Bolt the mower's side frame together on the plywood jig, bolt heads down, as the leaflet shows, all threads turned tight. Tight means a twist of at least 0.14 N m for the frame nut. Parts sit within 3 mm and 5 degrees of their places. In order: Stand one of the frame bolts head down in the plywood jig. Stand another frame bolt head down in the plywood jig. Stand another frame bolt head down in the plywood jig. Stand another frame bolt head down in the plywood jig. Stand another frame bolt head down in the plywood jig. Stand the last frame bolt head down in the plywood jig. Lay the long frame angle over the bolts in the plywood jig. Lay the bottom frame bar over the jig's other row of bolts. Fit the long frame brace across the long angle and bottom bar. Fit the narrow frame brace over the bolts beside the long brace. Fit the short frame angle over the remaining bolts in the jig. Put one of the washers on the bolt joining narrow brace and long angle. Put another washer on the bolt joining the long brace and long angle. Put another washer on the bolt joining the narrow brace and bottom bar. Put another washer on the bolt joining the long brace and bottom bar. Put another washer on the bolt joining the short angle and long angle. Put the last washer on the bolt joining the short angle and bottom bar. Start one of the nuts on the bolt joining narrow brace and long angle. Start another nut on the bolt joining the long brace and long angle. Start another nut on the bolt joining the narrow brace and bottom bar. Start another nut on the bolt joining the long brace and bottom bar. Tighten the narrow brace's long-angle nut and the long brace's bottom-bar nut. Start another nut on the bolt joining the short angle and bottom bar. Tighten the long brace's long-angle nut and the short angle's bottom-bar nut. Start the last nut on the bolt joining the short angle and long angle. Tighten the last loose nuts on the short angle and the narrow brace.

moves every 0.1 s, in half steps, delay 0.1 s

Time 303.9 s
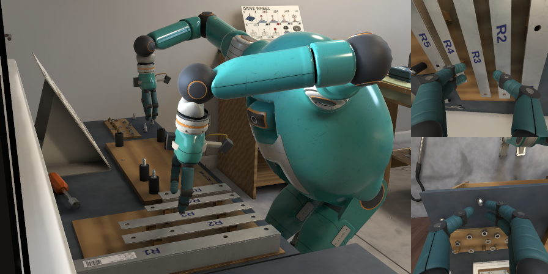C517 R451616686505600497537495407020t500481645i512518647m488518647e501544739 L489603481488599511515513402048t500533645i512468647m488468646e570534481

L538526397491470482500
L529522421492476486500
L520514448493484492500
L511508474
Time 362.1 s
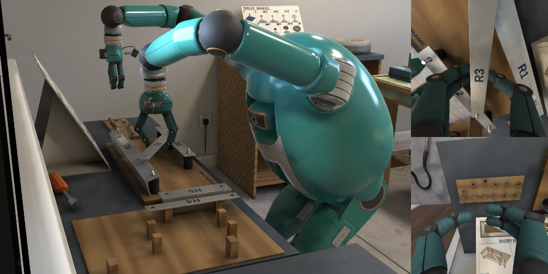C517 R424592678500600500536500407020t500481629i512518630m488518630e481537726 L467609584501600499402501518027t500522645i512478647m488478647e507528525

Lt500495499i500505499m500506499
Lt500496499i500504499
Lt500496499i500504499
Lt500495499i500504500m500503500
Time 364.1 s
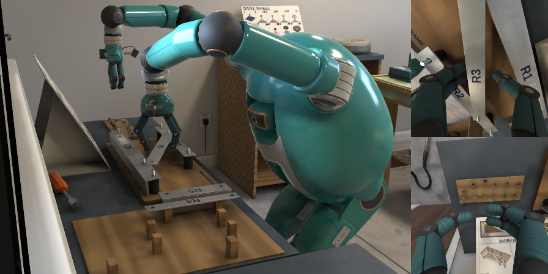C517 R424592678500600500536500407020t500481629i512518630m488518630e481537726 L468611584501600499402502518049t500534645i512467647m488469646e507529524

Li500499500
hold
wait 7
L500482500500504500500
L500464500500510500500t500496500i500504500m500503500
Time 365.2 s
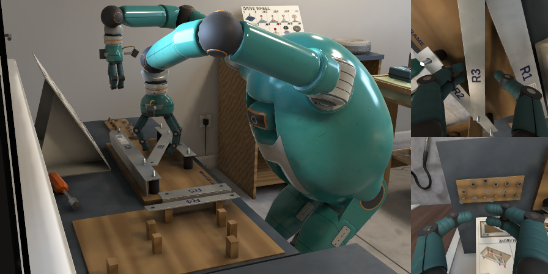C517 R424592678500600500536500407020t500481629i512518630m488518630e481537726 L468611584502600499402502519053t500536645i512465647m488466646e507529524

L500466500500520500500t500497500i500502500m500502500
L502480499500532500500i500503500m500503500
L502490499500548500500t500497500i500502500m500502500e501500498
L502496499500562500500t500494499i500506499m500505499e501502496
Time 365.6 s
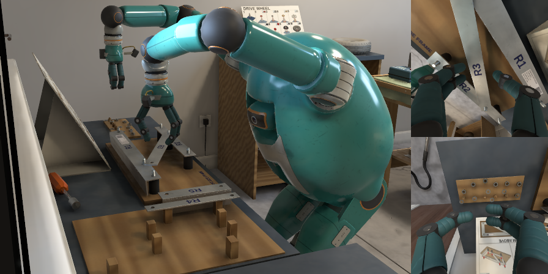C517 R424592678500600500536500407020t500481629i512518630m488518630e481537726 L468605584501600499407502538048t500533645i512468647m488468646e509527524

L502496499500572500500t500498500i500502500m500501500
L504496499500576500500t500501500i500500501
L504498499500578500500i500498501
L502498499501578502500i500499500
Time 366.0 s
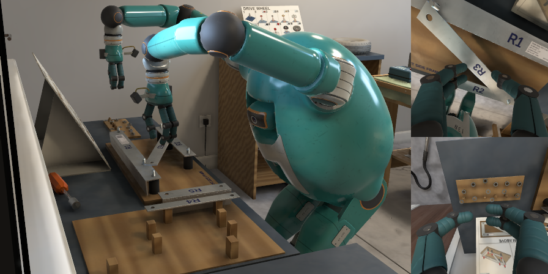C517 R424592678500600500536500407020t500481629i512518630m488518630e481537726 L469604584501600498435502576043t500530645i512470647m488470646e508529523

L502498499501578502500
L502498499500578500500e499508496
L502500499500578500500
L502500499500578500500
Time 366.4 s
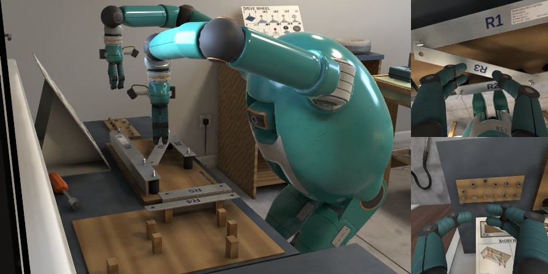C517 R424592678500600500536500407020t500481629i512518630m488518630e481537726 L469603584500600498488502599045t500532645i512469647m488469646e508531521

L502502499500578500500
L502502499500578500500e500508494
L499502498501578502500
L500500500501578502500
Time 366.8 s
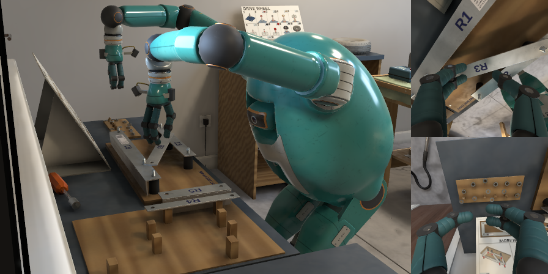C517 R424592678500600500536500407020t500481629i512518630m488518630e481537726 L470604584499600499552502585045t500532645i512469647m488469646e508534519

L502502499500578500500
L500504500498576501500
L500504500498576501500e498510499
L500504500500574500500
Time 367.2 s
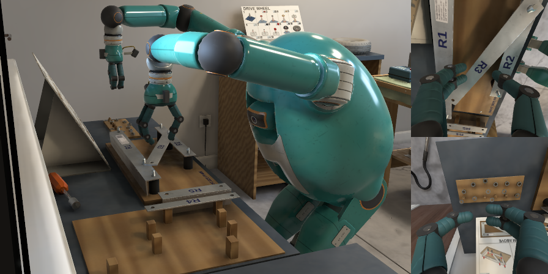C517 R424592678500600500536500407020t500481629i512518630m488518630e481537726 L470604584498600499587502548045t500532645i512469647m488469646e507538518

L500502500500566500500
L500502500500552500500
L500502500500536500500
L500502500500524500500
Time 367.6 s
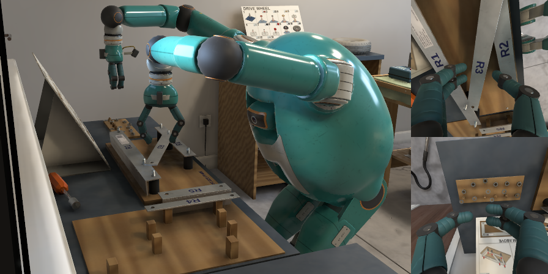C517 R424592678500600500536500407020t500481629i512518630m488518630e481537726 L470605584498600500600502498045t500532645i512469647m488469646e507540517

L500500500500512500500
hold
hold
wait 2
L501512502e499500502
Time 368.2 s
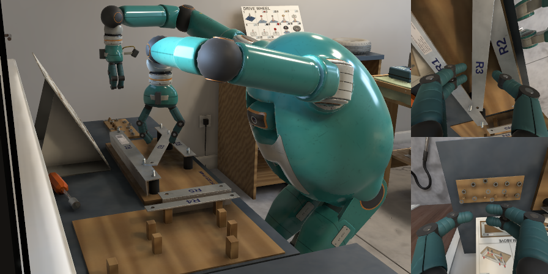C517 R424592678500600500536500407020t500481629i512518630m488518630e481537726 L470605584498600500600502490045t500532645i512469647m488469646e507541517

L501524504e497504503
L499526502
L498522501t500497500i500504500m500504500
L500516500t500496500i500505500
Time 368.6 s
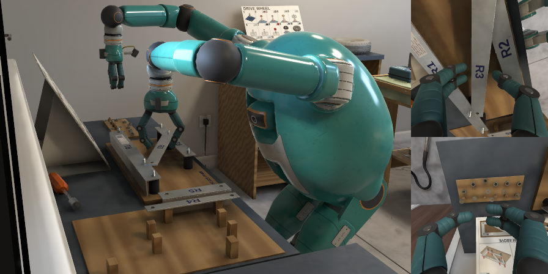C517 R424592678500600500536500407020t500481629i512518630m488518630e481537726 L470609584498600500600502490045t500532645i512469647m488469646e506542518

Lt500496500i500505500m500504500
Lt500496500i500505500m500504500
Lt500496500i500505500m500504500
Lt500496500i500505500m500504500
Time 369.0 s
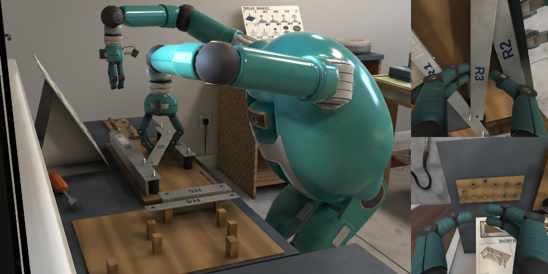C517 R424592678500600500536500407020t500481629i512518630m488518630e481537726 L470611584498600500600502490035t500527645i512475647m488474646e506543517

Lt500496500i500505500m500504500
Lt500496500i500505500m500504500
Lt500501500i500500499m500504500
Lt500498500i500503499m500501500
Lt500494498i500505498m500503499
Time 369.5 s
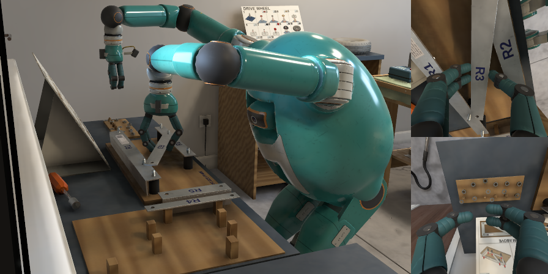C517 R424592678500600500536500407020t500481629i512518630m488518630e481537726 L470610584498600500600502490029t500525646i512478647m488478647e506543517

Lt500489497i500508498m500505498
Lm500506498
Lt500490497i500508498
Lm500506498
